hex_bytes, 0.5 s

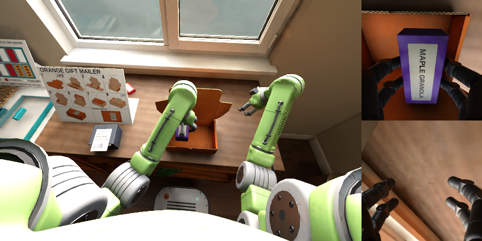R 340 547 430, 3 88 47, -61 39 -69, 80, tips 18 -48 146, 18 48 147, -18 48 146, -18 -48 147. L 9 566 310, 1 99 14, -100 0 8, 52, tips 19 34 146, 18 -34 146, -18 -34 146, -18 34 146. Base. Head 4 59. Camera 699, 0 86 51, 100 0 0

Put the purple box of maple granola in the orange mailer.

8008008008008008005E08008008008008008008008008008008008008347F199A7F68047E3B4F800800800800800800800800800800800800800800800800800
